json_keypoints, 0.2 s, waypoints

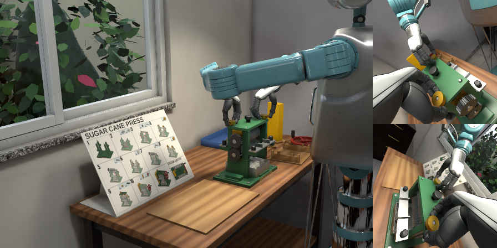R 395 -73 231, -1 -2 -100, 66 75 -2, 32, tips 15 23 123, 22 70 124, 4 71 125. L 463 78 232, 0 2 -100, 8 100 2, 35, tips 17 -22 124, 22 -72 125, 4 -72 125. Base. Camera -343 1433 647, 58 -77 -26, -80 -60 -2
{"right": {"points": [396.2, -70.7, 351.3, 378.1, -92.5, 231.8, 412.6, -53.2, 230.9], "thumb": [15.3, 23.3, 123.2], "index": [22.4, 70.2, 124.4], "middle": [4.2, 71.1, 124.8]}, "left": {"points": [462.7, 76.0, 352.0, 465.0, 105.5, 232.5, 460.6, 50.6, 231.6], "thumb": [16.5, -21.7, 123.8], "index": [21.6, -71.6, 125.0], "middle": [4.5, -71.9, 125.3]}, "base": [0.0, 0.0, 0.000]}

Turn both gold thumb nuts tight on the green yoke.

{"right": {"points": [396.8, -73.6, 351.4, 387.8, -99.5, 231.5, 405.3, -49.4, 231.2], "thumb": [14.9, 23.7, 123.0], "index": [22.6, 69.9, 125.3], "middle": [4.3, 71.1, 124.9]}, "left": {"points": [462.9, 77.4, 352.7, 454.0, 104.0, 232.9, 470.8, 51.7, 232.6], "thumb": [15.9, -20.9, 123.8], "index": [21.4, -72.2, 124.6], "middle": [4.4, -72.4, 125.4]}, "base": [-0.2, -0.2, 0.000]}
